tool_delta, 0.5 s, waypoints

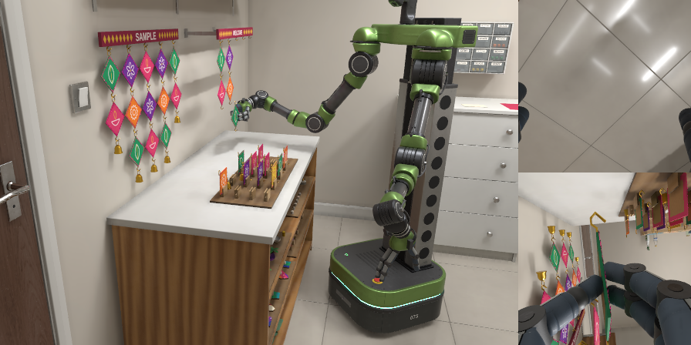R -102 473 2259, -22 26 -94, 97 0 -22, 0, tips 0 -9 144, 12 6 146, -12 6 146. L 472 789 1308, 0 100 0, 93 0 38, 126, tips 0 75 145, 12 -74 147, -12 -74 147. Base. Camera 1423, 0 32 95, 100 -1 0

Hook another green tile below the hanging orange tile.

R502496502501500500500t500510495i500492497m500492496 L500500500500500500500 B500500500
